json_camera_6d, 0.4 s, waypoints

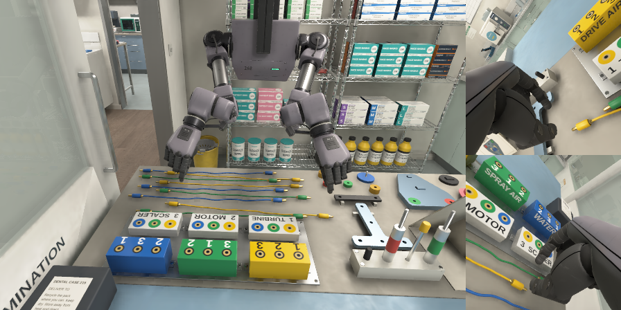R -148 55 782, -26 87 42, -22 37 -90, 11, tips 15 28 124, 22 65 125, 5 43 74, -11 40 66, -27 38 60. L 267 84 738, 23 90 38, -6 -38 92, 11, tips 15 -28 124, 22 -64 125, 5 -44 75, -11 -40 66, -27 -38 60. Base. Camera 537, 1 -88 -48
{"right": {"position": [-0.148, 0.055, 0.782], "rotation": [0.941, 0.324, -0.097, -0.221, 0.374, -0.901], "gripper": 0.011, "thumb": [0.015, 0.028, 0.124], "index": [0.022, 0.065, 0.125], "middle": [0.005, 0.043, 0.074], "ring": [-0.011, 0.040, 0.066], "little": [-0.027, 0.038, 0.060]}, "left": {"position": [0.267, 0.084, 0.738], "rotation": [-0.972, 0.234, 0.030, -0.062, -0.378, 0.924], "gripper": 0.011, "thumb": [0.015, -0.028, 0.124], "index": [0.022, -0.064, 0.125], "middle": [0.005, -0.044, 0.075], "ring": [-0.011, -0.040, 0.066], "little": [-0.027, -0.038, 0.060]}, "base": [0.000, 0.000, 0.000]}

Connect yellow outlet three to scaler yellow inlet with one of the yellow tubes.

{"right": {"position": [-0.175, 0.118, 0.805], "rotation": [0.820, 0.568, -0.069, -0.280, 0.293, -0.914], "gripper": 0.010, "thumb": [0.014, 0.027, 0.125], "index": [0.022, 0.065, 0.126], "middle": [0.005, 0.043, 0.075], "ring": [-0.011, 0.040, 0.066], "little": [-0.027, 0.038, 0.059]}, "left": {"position": [0.260, 0.145, 0.762], "rotation": [-0.883, 0.459, 0.101, -0.054, -0.313, 0.948], "gripper": 0.011, "thumb": [0.015, -0.028, 0.124], "index": [0.022, -0.065, 0.125], "middle": [0.005, -0.044, 0.075], "ring": [-0.011, -0.040, 0.067], "little": [-0.027, -0.038, 0.060]}, "base": [0.000, 0.000, 0.000]}
